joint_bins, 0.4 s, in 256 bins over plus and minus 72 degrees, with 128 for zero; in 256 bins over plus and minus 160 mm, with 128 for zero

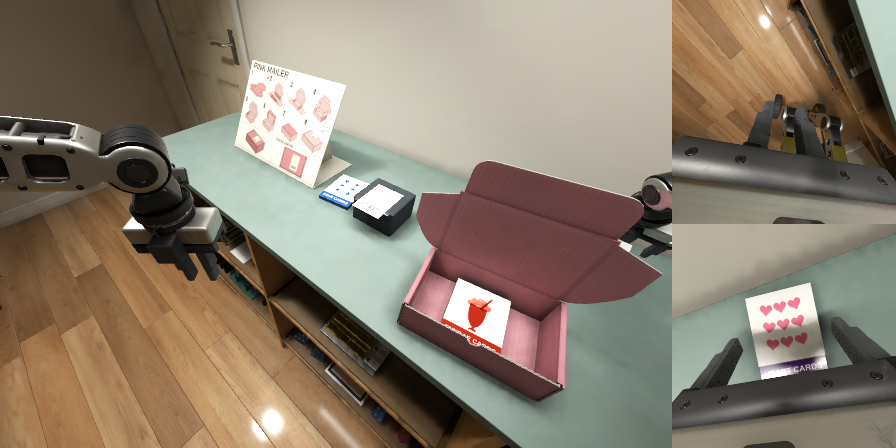R joints 75 59 -95 48 74 -49 47, 549 -619 856, 34 -37 -87, -74 -67 0, 110. L joints 112 53 -123 117 95 -71 60, 388 223 933, 0 0 -100, 1 -100 0, 26. Torso joints 418. Base. Head 0 44. Camera 122 1 1296, 72 1 -69, 1 -100 0

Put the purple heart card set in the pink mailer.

120 122 130 118 131 135 125 255 128 128 128 128 128 128 128 60 128 128 128 128 128 128
